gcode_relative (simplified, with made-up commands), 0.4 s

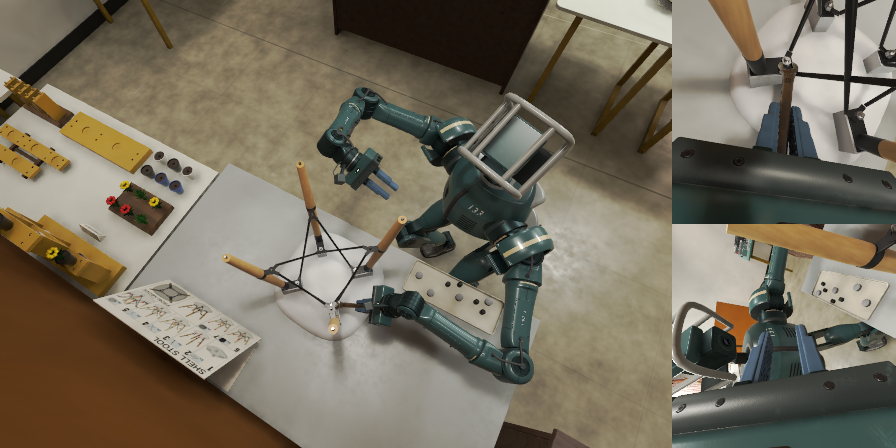R 357 -53 1103, -53 75 -39, 63 4 -78, 28. L 537 168 856, 54 -36 -76, -51 -86 5, 12. Base. Camera 625 372 2003, -10 -39 -91, -93 36 -6

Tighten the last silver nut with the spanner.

T2 G91 G1 X25.7 Y26.3 Z-0.4 A-0.2 B0.2 C-25.6 S0.3
